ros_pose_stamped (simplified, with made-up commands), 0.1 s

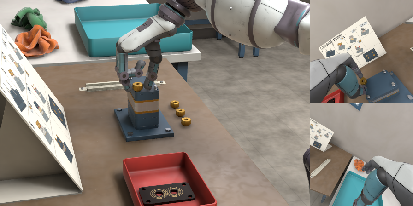R 545 -429 445, 0 0 -100, 100 0 0, 119, tips 21 -14 152, 30 130 154, 6 130 155. L 724 210 135, 0 -2 -100, -99 -17 0, 14, tips 21 -34 153, 23 -81 155, 9 -55 93. Camera 837 1342 585, -12 -91 -40, -99 13 1
right_pose: {position: {x: 0.5447, y: -0.4289, z: 0.4446}, orientation: {x: 0.708, y: 0.707, z: 0.001, w: 0.001}}
right_gripper: {position: 0.1190}
right_thumb: {thumb_x: 0.0213, thumb_y: -0.0135, thumb_z: 0.1519}
right_index: {index_x: 0.0300, index_y: 0.1296, index_z: 0.1536}
right_middle: {middle_x: 0.0057, middle_y: 0.1303, middle_z: 0.1545}
left_pose: {position: {x: 0.7237, y: 0.2102, z: 0.1347}, orientation: {x: 0.765, y: -0.644, z: 0.006, w: 0.007}}
left_gripper: {position: 0.0137}
left_thumb: {thumb_x: 0.0214, thumb_y: -0.0337, thumb_z: 0.1533}
left_index: {index_x: 0.0233, index_y: -0.0809, index_z: 0.1554}
left_middle: {middle_x: 0.0090, middle_y: -0.0547, middle_z: 0.0931}

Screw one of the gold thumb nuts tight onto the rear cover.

right_pose: {position: {x: 0.5449, y: -0.4292, z: 0.4445}, orientation: {x: 0.707, y: 0.707, z: 0.001, w: 0.001}}
left_pose: {position: {x: 0.7218, y: 0.2099, z: 0.1347}, orientation: {x: 0.880, y: -0.475, z: 0.004, w: -0.003}}
left_gripper: {position: 0.0060}
left_thumb: {thumb_x: 0.0214, thumb_y: -0.0387, thumb_z: 0.1533}
left_index: {index_x: 0.0243, index_y: -0.0739, index_z: 0.1554}
left_middle: {middle_x: 0.0089, middle_y: -0.0548, middle_z: 0.0931}
